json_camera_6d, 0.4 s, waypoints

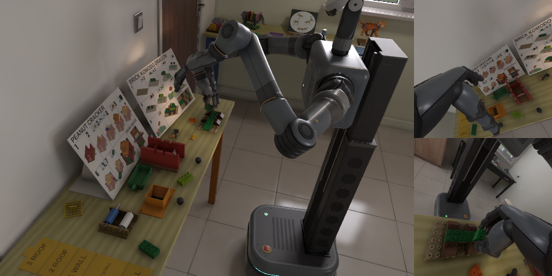R 13 -157 1720, -8 82 57, 66 47 -58, 26, tips 17 26 123, 25 68 124, 6 68 124, -14 43 56. L -35 -172 1171, -7 81 59, 99 12 -5, 96, tips 17 13 122, 29 -106 123, 6 -107 125, -18 -107 121. Camera 977, 7 -81 -59
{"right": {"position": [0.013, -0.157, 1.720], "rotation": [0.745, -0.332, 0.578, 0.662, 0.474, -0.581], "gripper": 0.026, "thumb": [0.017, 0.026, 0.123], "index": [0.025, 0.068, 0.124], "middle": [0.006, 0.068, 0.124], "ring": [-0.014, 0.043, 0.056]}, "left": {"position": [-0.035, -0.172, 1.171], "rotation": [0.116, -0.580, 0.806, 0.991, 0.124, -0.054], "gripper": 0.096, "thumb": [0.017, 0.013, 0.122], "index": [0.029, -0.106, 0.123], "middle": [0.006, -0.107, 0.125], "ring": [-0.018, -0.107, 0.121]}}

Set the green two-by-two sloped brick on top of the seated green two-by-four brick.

{"right": {"position": [0.021, -0.149, 1.715], "rotation": [0.521, -0.461, 0.719, 0.851, 0.353, -0.390], "gripper": 0.011, "thumb": [0.021, 0.053, 0.114], "index": [0.024, 0.054, 0.121], "middle": [0.006, 0.055, 0.119], "ring": [-0.013, 0.043, 0.056]}, "left": {"position": [-0.035, -0.172, 1.171], "rotation": [0.117, -0.580, 0.806, 0.991, 0.124, -0.054], "gripper": 0.096, "thumb": [0.017, 0.013, 0.122], "index": [0.029, -0.106, 0.123], "middle": [0.006, -0.107, 0.125], "ring": [-0.018, -0.107, 0.121]}}
